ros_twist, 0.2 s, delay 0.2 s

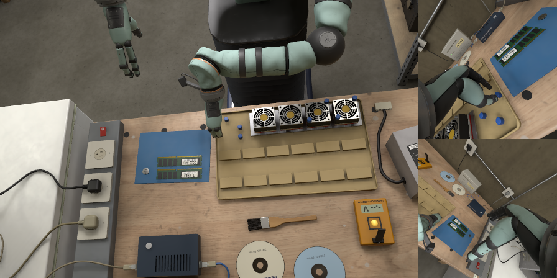R 446 -233 1245, 0 0 -100, 100 0 0, 81, tips 13 -10 103, 18 89 104, 3 90 105. L 491 -115 921, 0 0 -100, -100 -9 0, 8, tips 13 -25 104, 13 -54 106, 5 -36 62. Camera 932 75 1900, -38 -20 -90, -3 98 -20

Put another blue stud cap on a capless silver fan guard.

right_twist: {linear: {x: 0.000, y: 0.000, z: 0.000}, angular: {x: 0.00, y: 0.00, z: 0.00}}
right_gripper: {position: 0.081}
right_thumb: {thumb_x: 0.000, thumb_y: 0.000, thumb_z: 0.000}
right_index: {index_x: 0.000, index_y: 0.000, index_z: 0.000}
right_middle: {middle_x: 0.000, middle_y: 0.000, middle_z: 0.000}
left_twist: {linear: {x: -0.003, y: 0.001, z: -0.054}, angular: {x: -0.01, y: -0.04, z: 0.00}}
left_gripper: {position: 0.008}
left_thumb: {thumb_x: 0.000, thumb_y: 0.000, thumb_z: 0.000}
left_index: {index_x: 0.000, index_y: 0.000, index_z: 0.000}
left_middle: {middle_x: 0.000, middle_y: 0.000, middle_z: 0.000}
